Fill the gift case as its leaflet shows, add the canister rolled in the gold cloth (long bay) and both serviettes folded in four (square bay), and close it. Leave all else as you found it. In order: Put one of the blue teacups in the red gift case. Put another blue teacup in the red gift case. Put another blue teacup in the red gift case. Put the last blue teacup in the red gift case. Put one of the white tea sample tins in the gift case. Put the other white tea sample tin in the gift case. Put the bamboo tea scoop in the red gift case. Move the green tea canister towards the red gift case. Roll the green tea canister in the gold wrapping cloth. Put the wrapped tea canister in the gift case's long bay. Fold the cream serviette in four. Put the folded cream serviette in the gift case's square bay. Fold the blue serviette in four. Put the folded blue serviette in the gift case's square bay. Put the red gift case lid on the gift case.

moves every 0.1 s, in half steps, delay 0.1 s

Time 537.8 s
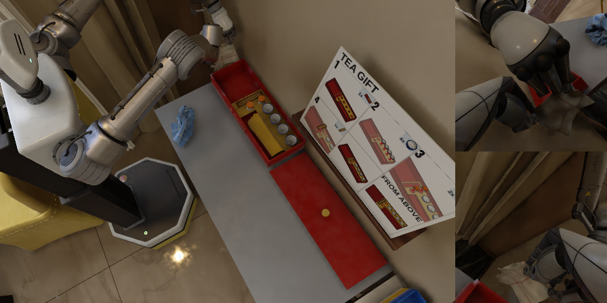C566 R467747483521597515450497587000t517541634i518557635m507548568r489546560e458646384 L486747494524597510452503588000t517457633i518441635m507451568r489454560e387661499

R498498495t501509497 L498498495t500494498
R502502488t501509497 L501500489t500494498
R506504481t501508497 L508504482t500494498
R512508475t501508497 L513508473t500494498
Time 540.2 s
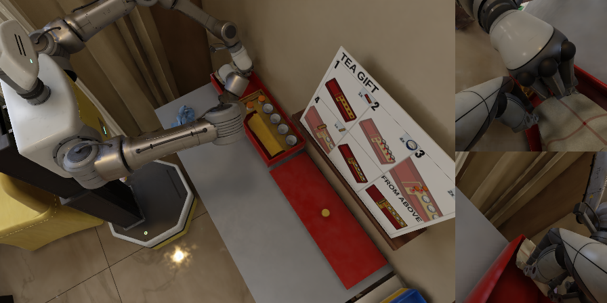C566 R484767452512595530447480583000t517542634i518557635m507548568r489546560e486674346 L503767463514595527448484584000t517457633i518441635m507451568r489454560e413666478

Rt501509497 L497498496503500499500t500494498
Rt501509497 Lt500494498
Rt501509497 Lt500494498
Rt501509497 Lt500494498
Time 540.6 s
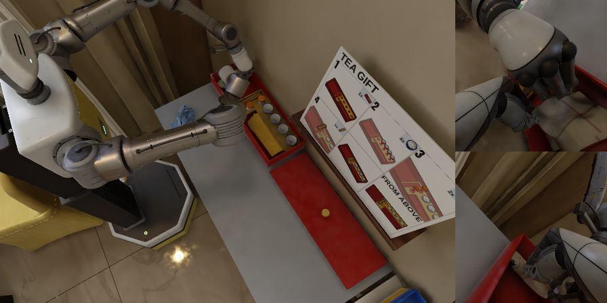C566 R484767452512595530447480583000t517542634i518557635m507548568r489546560e486674345 L504767463514595528448483584000t517457633i518441635m507451568r489454560e414666477

Rt501508497 Lt500493498
R500498500t501508497 L499500502t500493498
R499498502t501508498 Lt500494498
Rt501509498 Lt500494498
Rt501509498 Lt500494498
Rt501508497 Lt500494498
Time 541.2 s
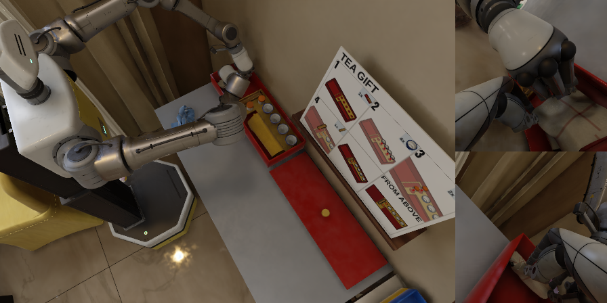C566 R484768452512595530447480583000t517542634i518558635m507548568r489546560e486674346 L504768463514595528448483584000t517457633i518441635m507451568r489454560e414666477

Rt501508497 Lt500494498
Rt501508497 Lt500494498
Rt501508497 Lt500494498
Rt501508497 Lt500494498
Rt501508498 Lt500494498
Rt501509498 Lt500494498
Rt501509498 Lt500494498
Rt501508497 Lt500494498
Rt501508497 Lt500494498
Rt501508497 Lt500494498
Rt501508497 Lt500494498
Rt501508497 Lt500493498
Rt501508498 Lt500493498
Rt501509498 Lt500494498
Rt501509498 Lt500494498
Rt501508497 Lt500494498
Rt501508497 Lt500494498
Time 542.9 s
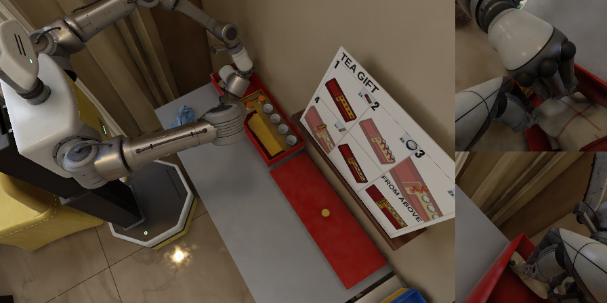C566 R484767452512595530447480583000t517542634i518558635m507548568r489546560e486674346 L504768463514595528448483584000t517457633i518441635m507451568r489454560e414666477

Rt501508497 Lt500494498
Rt501508497 Lt500494498
Rt501508497 Lt500494498
Rt501509497 Lt500494498
Rt501509498 Lt500494498
Rt501509498 Lt500494498
Rt501509497 Lt500494498
Rt501508497 Lt500494498
Rt501508497 Lt500494498
Rt501508497 Lt500494498
Rt501508497 Lt500493498
Rt501508497 Lt500493498
Rt501509498 Lt500494498
Rt501509498 Lt500494498
Rt501509497 Lt500494498
Rt501508497 Lt500494498
Rt501508497 Lt500494498
Rt501508497 Lt500494498
Rt501508497 Lt500494498
Rt501508497 Lt500494498
Rt501509498 Lt500494498
Rt501509498 Lt500494498
Rt501509497 Lt500494498
Rt501508497 Lt500494498
Rt501508497 Lt500494498
Rt501508497 Lt500494498
Rt501508497 Lt500493498
R497500496502500501500t501509497 L497500496t500493498
